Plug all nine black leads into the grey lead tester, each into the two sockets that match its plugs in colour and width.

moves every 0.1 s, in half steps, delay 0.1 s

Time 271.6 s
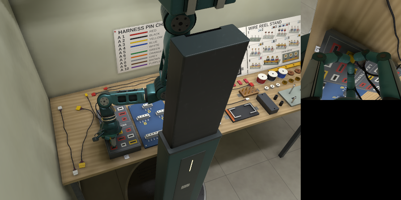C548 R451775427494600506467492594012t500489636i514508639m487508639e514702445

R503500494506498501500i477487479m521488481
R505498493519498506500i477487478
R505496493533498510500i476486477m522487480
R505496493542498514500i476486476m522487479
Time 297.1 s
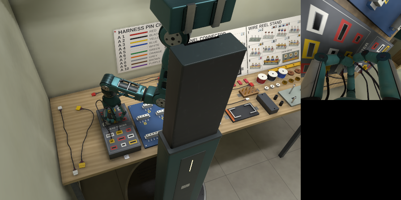C548 R454775456515589457528454416008t500496629i512507637m484509637e513717447

R497506504509500504500
R497504506515500505500
R497500504521500506500
R497500504525500509500
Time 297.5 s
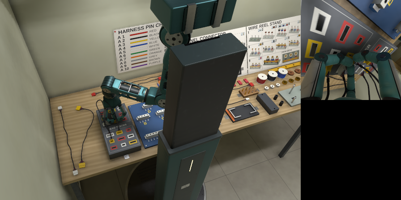C548 R454775457513593464529462412008t500496629i512507637m484509637e515717447

R499500504525498509500
R499500504523498508500
R499502504513500504500
hold
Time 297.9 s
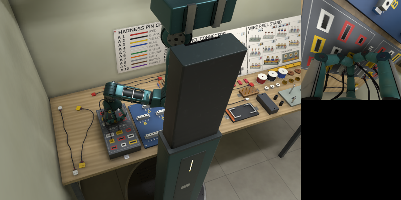C548 R454775457508598481532480408008t500496629i512507637m484509637e520717445

hold
hold
R500502502
hold
